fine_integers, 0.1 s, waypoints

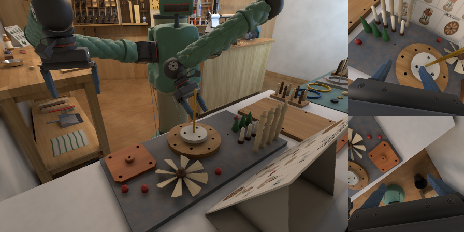R 816 -490 1071, 0 0 -100, 0 -100 0, 110. L 748 -77 906, 55 38 -74, 57 -82 1, 72. Camera 1395 -320 1287, -85 18 -50, 22 98 -2
81588,-49038,107109,31415,-14,-24,11000,74766,-7741,90590,-26271,-8325,-10103,7201

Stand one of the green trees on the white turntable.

81661,-48937,107104,31402,-5,-9,11000,73916,-3711,90613,-24445,-11773,-8728,6550
